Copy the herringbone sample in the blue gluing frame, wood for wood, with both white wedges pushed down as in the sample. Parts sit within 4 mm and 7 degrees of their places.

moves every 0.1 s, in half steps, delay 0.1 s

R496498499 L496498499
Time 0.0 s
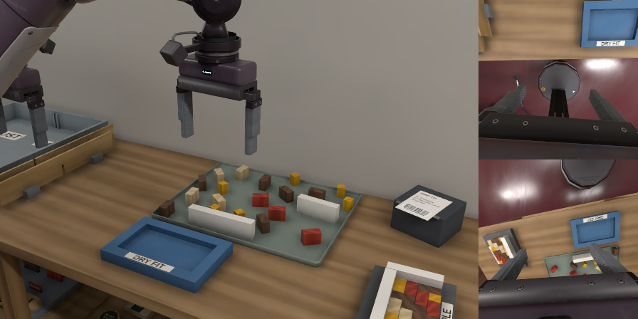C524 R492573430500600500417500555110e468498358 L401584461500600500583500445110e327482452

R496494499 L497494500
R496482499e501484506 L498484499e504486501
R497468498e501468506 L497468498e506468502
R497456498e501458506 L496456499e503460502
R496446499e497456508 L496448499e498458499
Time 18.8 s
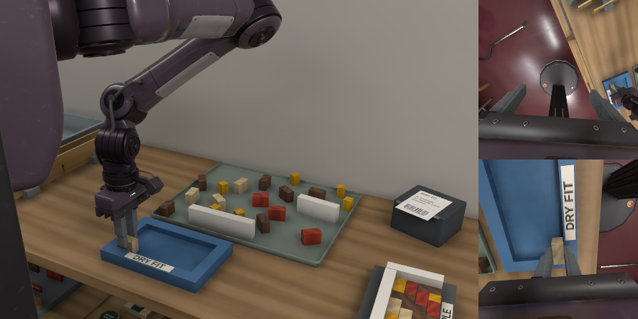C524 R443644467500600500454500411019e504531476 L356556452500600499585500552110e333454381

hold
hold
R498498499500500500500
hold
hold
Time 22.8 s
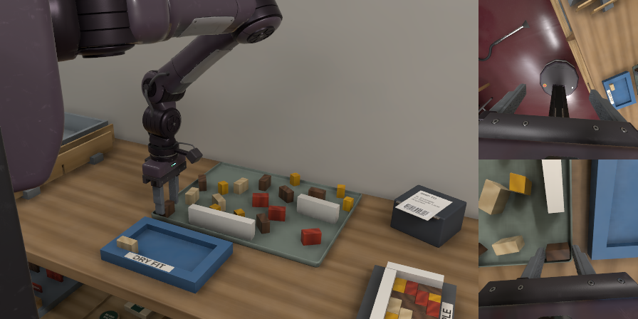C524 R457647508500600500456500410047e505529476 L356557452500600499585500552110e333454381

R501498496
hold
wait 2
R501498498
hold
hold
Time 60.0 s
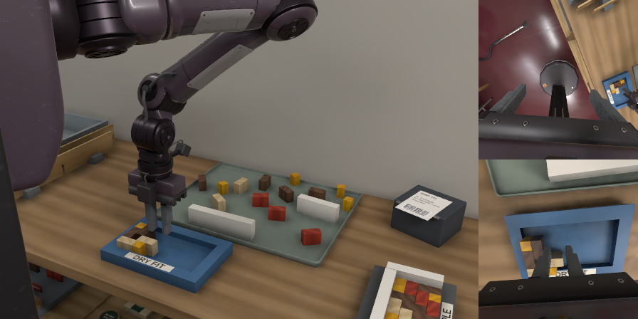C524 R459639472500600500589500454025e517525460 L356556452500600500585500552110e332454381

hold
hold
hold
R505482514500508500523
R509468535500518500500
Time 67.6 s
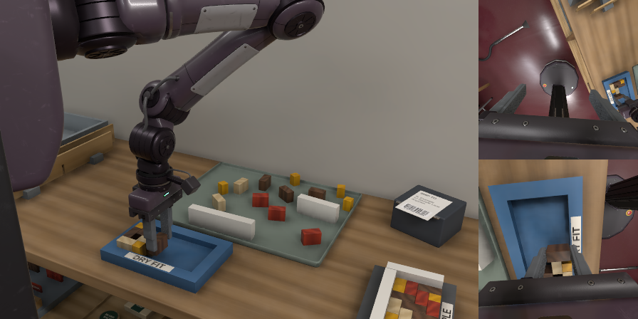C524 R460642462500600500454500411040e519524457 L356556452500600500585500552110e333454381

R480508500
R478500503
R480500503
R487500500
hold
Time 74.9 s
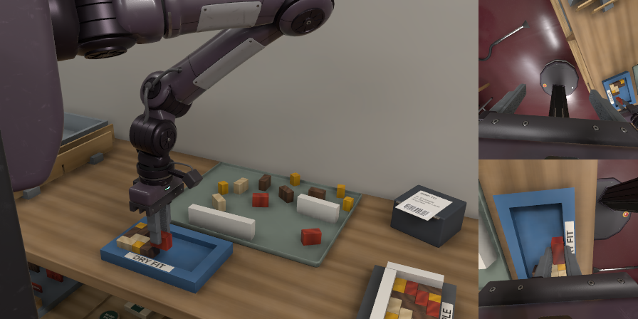C524 R462635458500600500454500411020e522521450 L356556452500600499585500552110e333454381

R498508499
R498524499
R498534499
R498536496
R494530495
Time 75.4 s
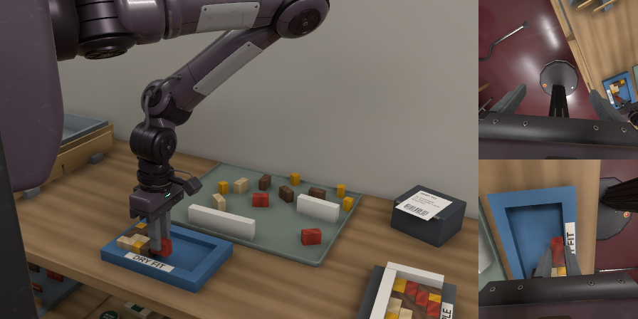C524 R461640458500600500454500411020e520523454 L356556452500600500585500552110e333454381

R490518493
R492508494
R495502496
hold
hold
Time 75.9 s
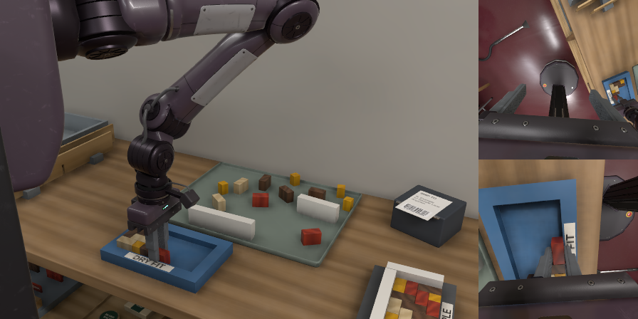C524 R460645458500600500454500411020e518525459 L356556452500600500585500552110e333454381

R500498497500500500500
hold
hold
hold
R500498497500500500528
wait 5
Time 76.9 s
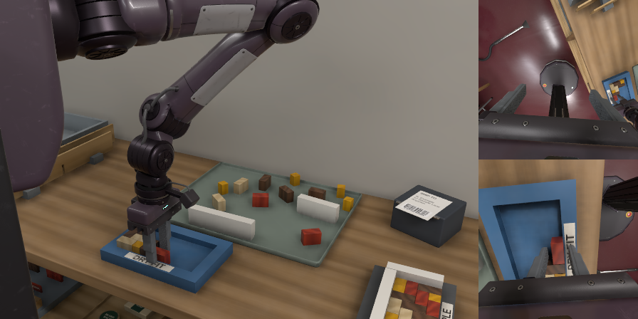C524 R460645458500600500454500411042e518525459 L356556452500600500585500552110e333454381

hold
hold
R498490499
R498468499
R504452511500492500500
R519454540500474500500
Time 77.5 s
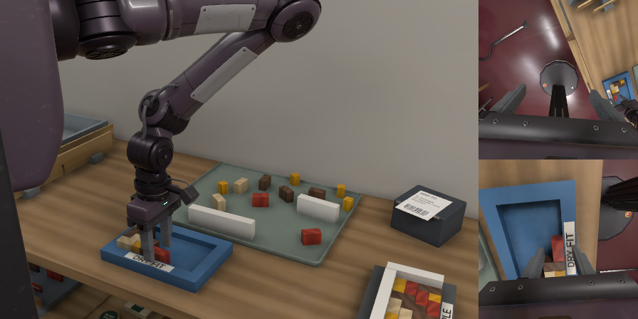C524 R460642458500600500454500411048e519524457 L356556452500600499585500552110e333454381

R536466571500460500500
R546482591500448500500
R549496601500442500500
R551500605500442500500
R550500602501442498500
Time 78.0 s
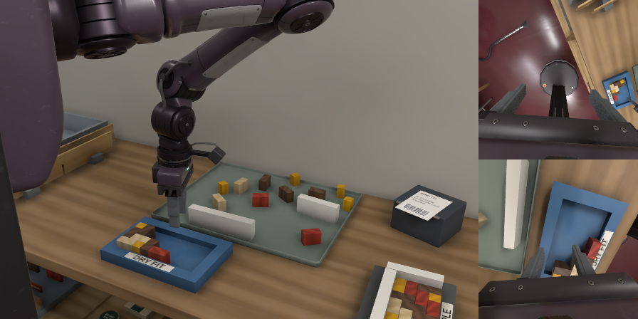C524 R470635479500600500493500400048e522520450 L356556452500600500585500552110e333454381

R550498599501444498500
R548500598502450501500
R545508593502464501500
R540512582501480498500
R532512563501492498500
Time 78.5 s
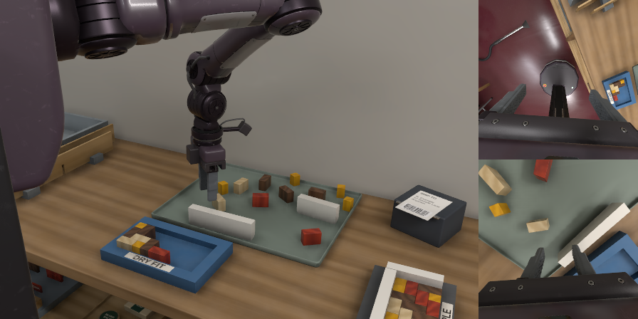C524 R483636507499600499540500408048e518523458 L356556452500600500585500552110e332454381

R521508541
R509504517
hold
hold
hold
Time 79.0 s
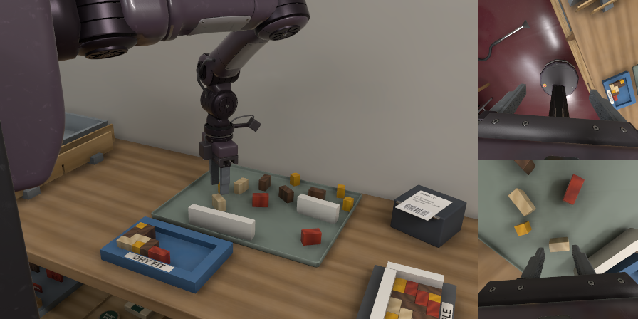C524 R488638518500600500543500410048e515525463 L356556452500600500585500552110e332454381

hold
R500516497500498500500
R500534497500496500500
R500538497
R500534497
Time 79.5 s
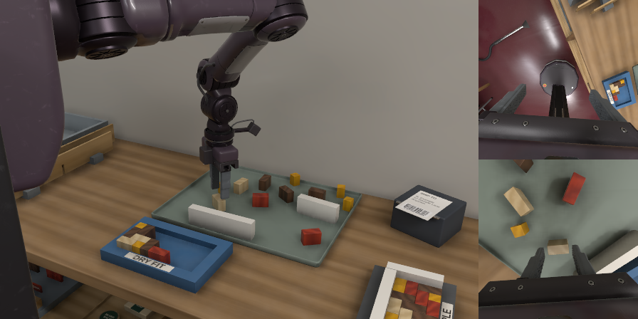C524 R488642518500600500545500410048e514526465 L356556452500600500585500552110e332454381

R500518497
hold
hold
R500498497
hold
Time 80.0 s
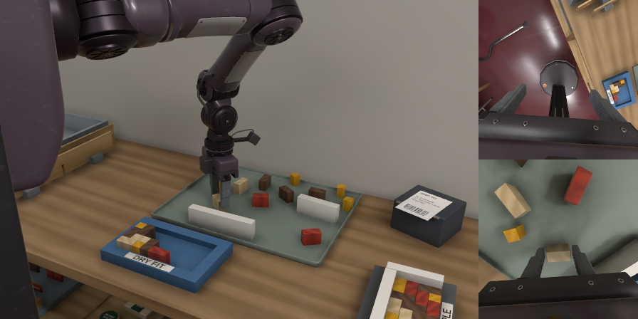C524 R488647518500600500545500411048e513528467 L356556452500600500585500552110e332454381

R500498497500500500489
hold
hold
hold
hold
hold
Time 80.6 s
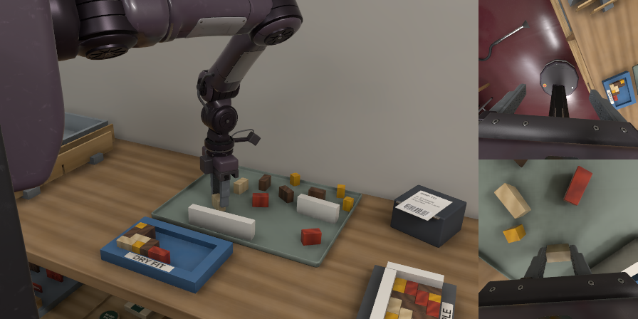C524 R488647518500600500545500411040e512528467 L356556452500600500585500552110e332454381

R500484497
R498456499501500498495
R493436487501494498500
R480426467500486500500
R465440440499472502500
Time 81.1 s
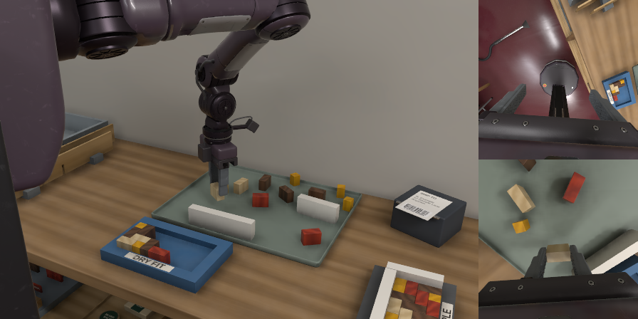C524 R487637516500600500548500412040e515525463 L356556452500600499585500552110e332454381

R447470411499456502500e519492462 Le504500505
R435492394500446500500
R430498391500444500500
R436504390498452499500
R437510396499464502500
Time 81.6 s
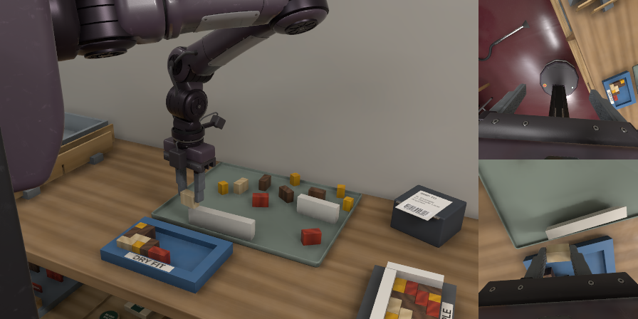C524 R472631490500600500581500442040e521521453 L356556452500600500585500552110e333454381

R444516409499476502500
R457516429
R473512454
R489506479
hold
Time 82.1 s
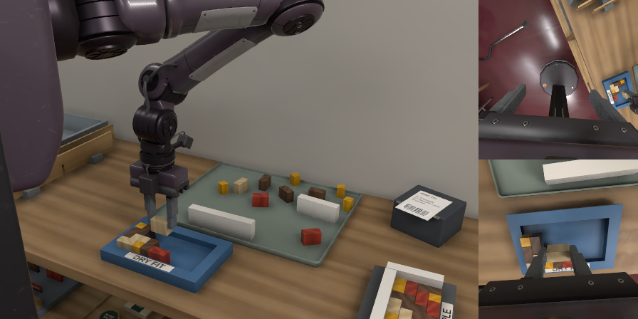C524 R460635471500600500589500454040e519522456 L356556452500600500585500552110e333454381

hold
hold
hold
R500514500
R500530497
R500536497
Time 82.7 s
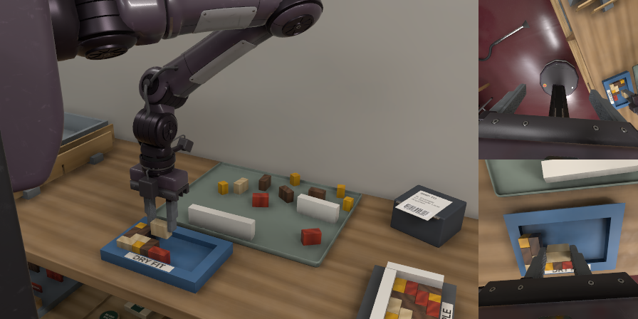C524 R460638471500600500589500454040e519523457 L356556452500600500585500552110e333454381

R498536496
R498526493
R497514490
R496504492
hold
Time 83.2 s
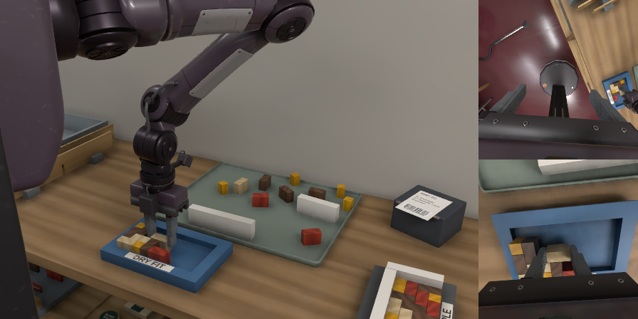C524 R460645470500600500589500454040e516526462 L356556452500600499585500552110e333454381

R498498496
hold
R498500496500500500510
R498500496500500500505
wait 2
R500494497
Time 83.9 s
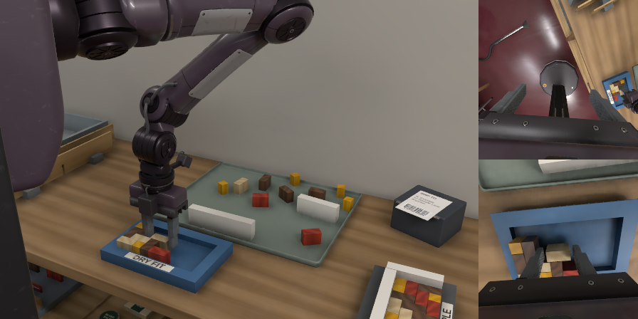C524 R460645470500600500589500454050e516526462 L356556452500600500585500552110e333454381

R500470500
R505448509500502500500
R521450541500510500500
R537464577500518500500
R547482599500524500500e505502494
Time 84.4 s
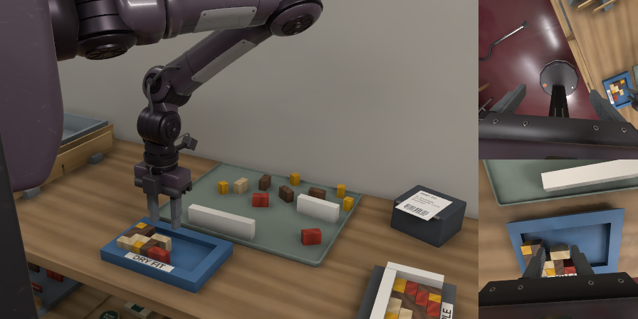C524 R463636477500600500586500449045e519522457 L356556452500600500585500552110e333454381

R551494610500526500500
R552498613500526500500
R553498612501526498500
R553498609501526498500
R551498608501524498500
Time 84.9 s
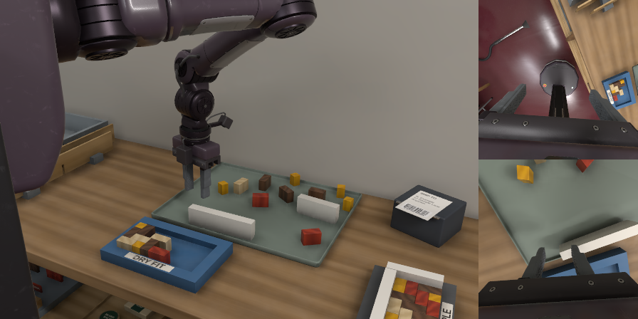C524 R477635509500600500571500429045e517524460 L356556452500600499585500552110e333455381

R548504605501518498500
R545510598501512498500e457518555
R537514579501508498500e455514551
R527512556503502500500
R515506527
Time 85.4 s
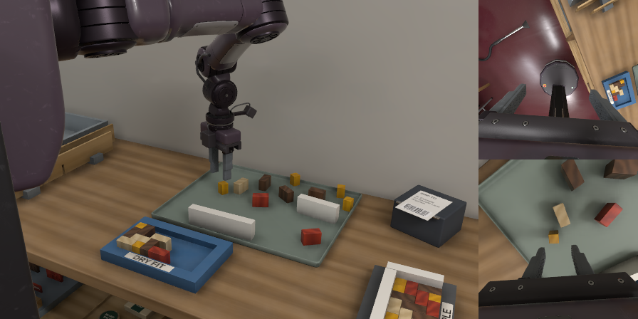C524 R489638535500600499561500421045e507529473 L356557452500600499585500552110e333454381

R506500505
hold
hold
R498516496500502500483
R498536496500504500500
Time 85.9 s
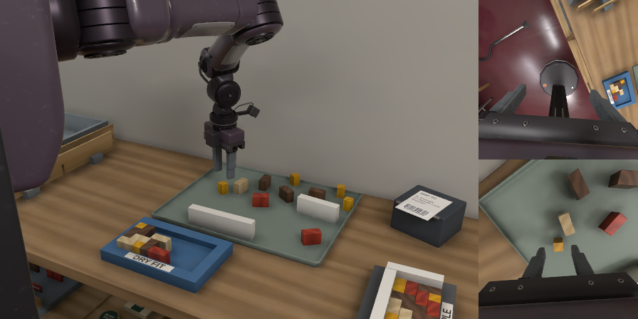C524 R490639537500600500561500421045e505530475 L356556452500600500585500552110e333454380

R500540497
R500532497
R500516497
R500502497
hold
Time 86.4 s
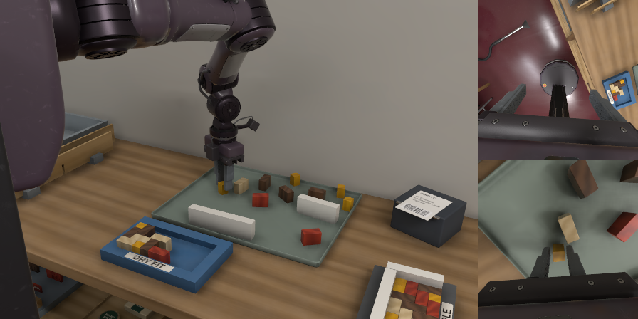C524 R490647538500600500560500420028e502533478 L356556452500600499585500552110e333454380

hold
hold
hold
R500498497500500500488
hold
hold
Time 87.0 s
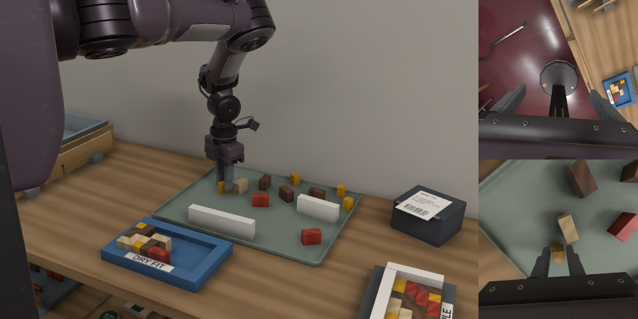C524 R490647538500600500560500420028e502533478 L356556452500600499585500552110e333454381

hold
hold
hold
R498484496500502500496
R498456496
R494434488500498500500
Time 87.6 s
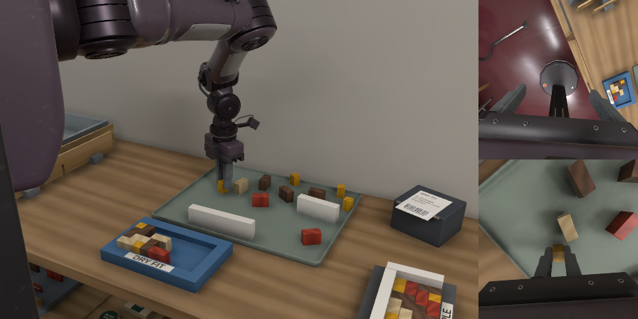C524 R490645537500600500559500419020e503533477 L356556452500600499585500552110e333454380

R486426469500492500500
R471440440500484500500
R455470407500476500500
R444490389500472500500
R441498384498470499500
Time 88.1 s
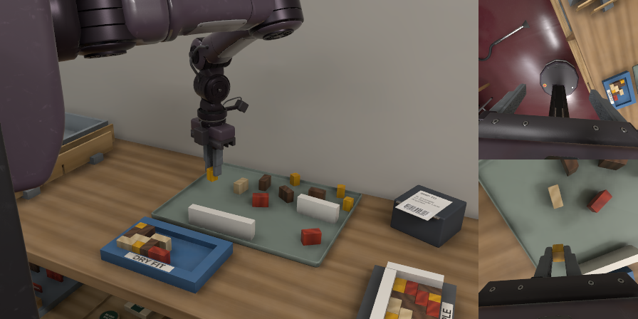C524 R483631522500600501570500429020e513526466 L356556452500600499585500552110e333454380

R442500385497470500500
R442500385499470502500
R444504386499472502500
R446510393499480502500
R454514406500488500500
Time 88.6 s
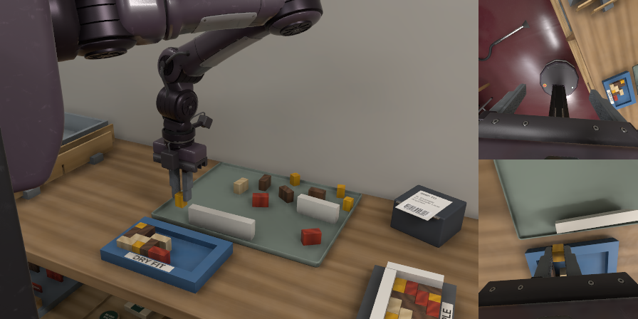C524 R467632490500600500587500451020e519522456 L356556452500600499585500552110e333454381

R463516426
R478512453
R490506480
hold
hold
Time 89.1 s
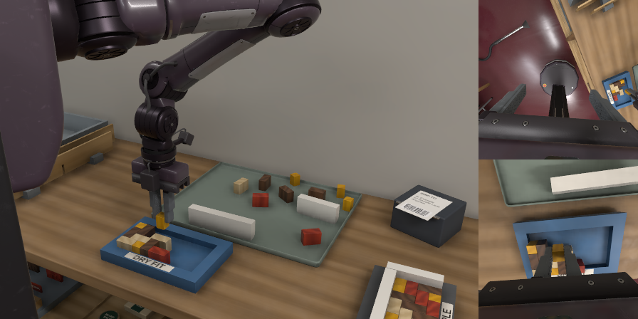C524 R460635477500600500589500454020e519523458 L356556452500600499585500552110e333454381

hold
R500514497
R500530497
R500536497
R498534496
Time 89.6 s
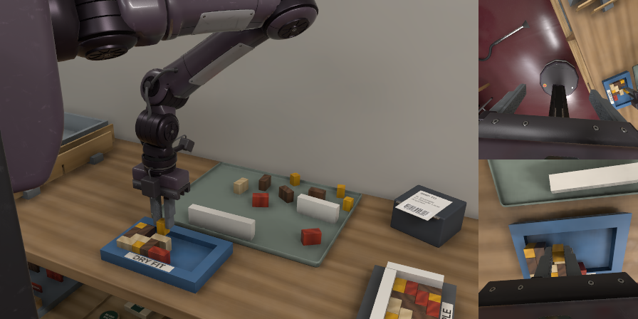C524 R461640477500600500589500454020e518524459 L356556452500600500585500552110e333454381

R496526492
R496514492
R495504494
R499500494
hold
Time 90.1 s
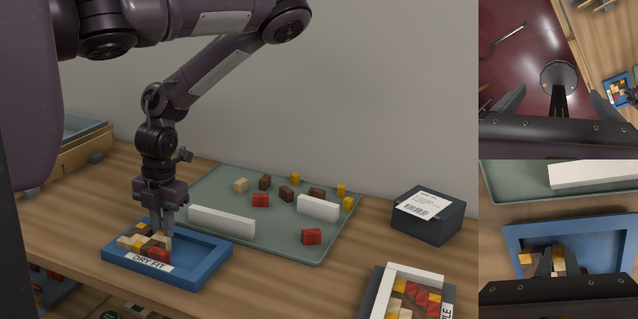C524 R460645476500600500589500454020e515526463 L356556452500600500585500552110e333454381

hold
R499498494500500500510
R499498494500500500505
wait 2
R498496496
R498480499
